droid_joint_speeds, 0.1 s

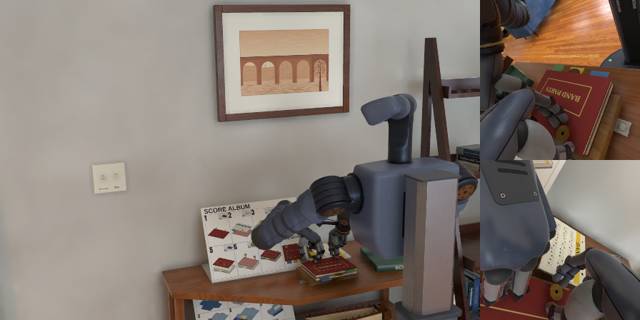R joints 27 7 -52 102 -7 -96 61, 498 -9 71, 0 0 -100, 98 -20 0, 30, tips 15 24 124, 23 69 125, 7 69 125, -10 40 66, -22 39 60. L joints 49 26 -55 76 88 -90 -86, 493 101 70, 0 0 -100, 56 83 0, 30, tips 15 -24 124, 24 -69 126, 6 -70 126, -10 -40 66, -22 -39 60. Torso joints 731. Base. Camera -1315 901 886, 94 -27 -20, -28 -96 -3

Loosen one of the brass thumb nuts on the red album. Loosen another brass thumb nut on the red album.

[0.00, 0.00, 0.00, 0.00, 0.00, 0.00, 0.00, 0.77, 0.000, 0.000, 0.000, 0.000, 0.000, 0.000, 0.000, 0.000, 0.000, 0.000, 0.000, 0.000, 0.000, 0.000, 0.000, 0.00, 0.00, 0.00, 0.00, 0.00, 0.00, 0.00, 0.78, 0.000, 0.000, 0.000, 0.000, 0.000, 0.000, 0.000, 0.000, 0.000, 0.000, 0.000, 0.000, 0.000, 0.000, 0.000, 0.000, 0.000, 0.000, 0.00]
